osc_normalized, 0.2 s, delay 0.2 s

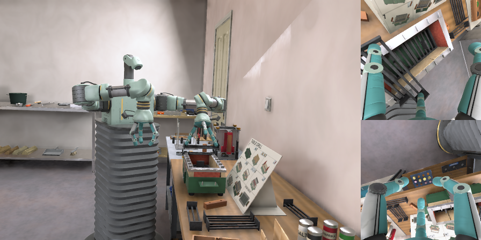R 546 -137 240, 0 0 -100, -26 96 0, 58, tips 0 -37 147, 32 18 147, -32 19 147. L 530 207 216, 44 -24 -87, 77 -40 50, 142, tips 0 100 134, 80 -47 143, -79 -46 144. Base. Camera 1809 -721 517, -84 52 -12, 52 85 4

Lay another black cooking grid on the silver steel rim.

[0.000, 0.000, 0.000, 0.000, 0.000, 0.000, 0.18, 0.000, 0.000, 0.000, 0.000, 0.000, 0.000, 0.000, 0.000, 0.000, -0.007, -0.009, -0.078, 0.016, -0.010, -0.001, -1.00, 0.000, 0.000, 0.000, 0.000, 0.000, 0.000, 0.000, 0.000, 0.000, 0.000, 0.000, 0.000]
